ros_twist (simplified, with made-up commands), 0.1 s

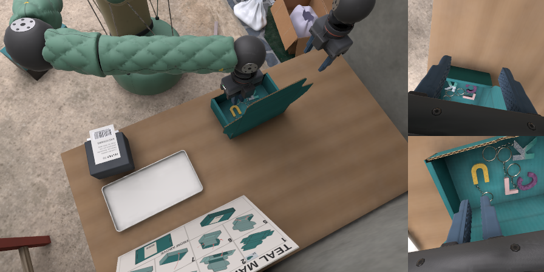R 888 -48 115, 7 -1 -100, 15 99 0, 14. L 937 211 177, 0 0 -100, 99 -14 0, 66. Base. Camera 1122 -373 849, -25 21 -94, 59 81 2

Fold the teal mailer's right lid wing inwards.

right_twist: {linear: {x: -0.020, y: -0.023, z: 0.023}, angular: {x: 0.00, y: 0.00, z: 0.00}}
right_gripper: {position: 0.045}
left_twist: {linear: {x: 0.025, y: -0.223, z: 0.168}, angular: {x: -0.36, y: 0.10, z: 0.00}}
left_gripper: {position: 0.045}
cmd_vel: {linear: {x: 0.001, y: -0.001}, angular: {z: -0.01}}
